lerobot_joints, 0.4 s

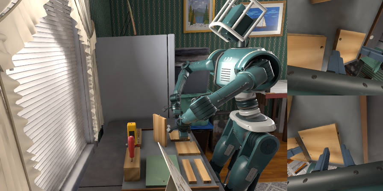R joints 76 62 -122 111 -95 33 -135, 334 -218 790, 0 41 -91, -2 -91 -41, 31. L joints 67 21 -115 99 61 -25 88, 336 -69 788, 0 -61 -79, -2 -79 61, 0. Torso joints 445. Base. Camera 555 1122 1351, 0 -97 -23, -100 1 -4
{"right_j1.pos": 75.8, "right_j2.pos": 62.2, "right_j3.pos": -122.1, "right_j4.pos": 110.9, "right_j5.pos": -94.8, "right_j6.pos": 33.0, "right_j7.pos": -135.3, "right_grip.pos": 28, "left_j1.pos": 66.8, "left_j2.pos": 20.9, "left_j3.pos": -114.7, "left_j4.pos": 98.6, "left_j5.pos": 61.4, "left_j6.pos": -25.3, "left_j7.pos": 88.0, "left_grip.pos": 0, "t1.pos": 445.1, "forward.pos": 0.0, "left.pos": 0.0, "turn_left.pos": 0.0}

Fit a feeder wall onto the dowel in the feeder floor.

{"right_j1.pos": 74.1, "right_j2.pos": 60.8, "right_j3.pos": -122.2, "right_j4.pos": 109.1, "right_j5.pos": -95.4, "right_j6.pos": 31.5, "right_j7.pos": -135.4, "right_grip.pos": 28, "left_j1.pos": 65.5, "left_j2.pos": 19.6, "left_j3.pos": -115.3, "left_j4.pos": 96.1, "left_j5.pos": 61.3, "left_j6.pos": -24.0, "left_j7.pos": 87.4, "left_grip.pos": 0, "t1.pos": 445.7, "forward.pos": -0.1, "left.pos": -0.1, "turn_left.pos": 0.0}
